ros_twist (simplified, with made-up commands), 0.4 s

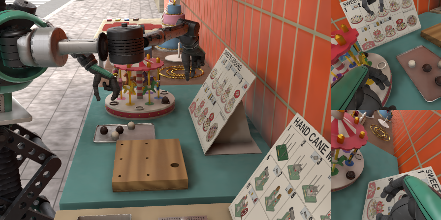R 637 -202 163, 0 0 -100, 76 65 0, 31, tips 15 24 125, 24 70 126, 6 70 126, -10 40 66, -22 39 59. L 406 38 53, -19 -29 -94, -85 52 1, 40, tips 15 -19 125, 24 -74 125, 6 -75 125, -10 -40 66, -21 -39 59. Base. Camera -222 -1306 573, 52 77 -37, 83 -56 -1

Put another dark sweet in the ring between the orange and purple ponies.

right_twist: {linear: {x: 0.000, y: 0.000, z: 0.000}, angular: {x: 0.00, y: 0.00, z: 0.00}}
right_gripper: {position: 0.031}
right_thumb: {thumb_x: 0.000, thumb_y: 0.000, thumb_z: 0.000}
right_index: {index_x: 0.000, index_y: 0.000, index_z: 0.000}
right_middle: {middle_x: 0.000, middle_y: 0.000, middle_z: 0.000}
right_ring: {ring_x: 0.000, ring_y: 0.000, ring_z: 0.000}
right_little: {little_x: 0.000, little_y: 0.000, little_z: 0.000}
left_twist: {linear: {x: -0.030, y: -0.205, z: -0.027}, angular: {x: 0.01, y: 0.02, z: -0.66}}
left_gripper: {position: 0.040}
left_thumb: {thumb_x: 0.000, thumb_y: 0.000, thumb_z: 0.000}
left_index: {index_x: 0.000, index_y: 0.000, index_z: 0.000}
left_middle: {middle_x: 0.000, middle_y: 0.000, middle_z: 0.000}
left_ring: {ring_x: 0.000, ring_y: 0.000, ring_z: 0.000}
left_little: {little_x: 0.000, little_y: 0.000, little_z: 0.000}
cmd_vel: {linear: {x: 0.000, y: 0.000}, angular: {z: 0.000}}
